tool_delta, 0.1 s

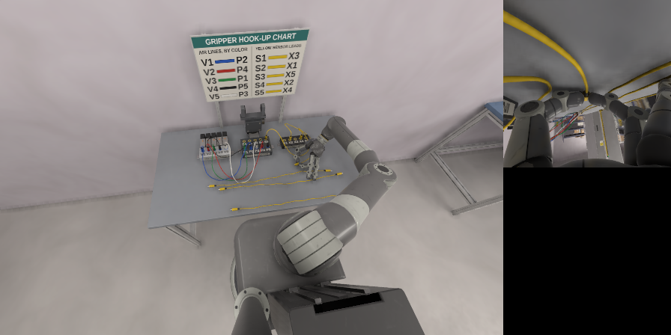R 274 902 569, -58 73 -37, 39 -15 -91, 6, tips 0 -17 158, 30 122 160, 0 12 160, -30 119 162. Base. Camera 1762, 0 86 52, 100 0 0

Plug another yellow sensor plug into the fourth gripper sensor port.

R495501496501500500494t500506498i500494505m500490495r500497502 B500500500
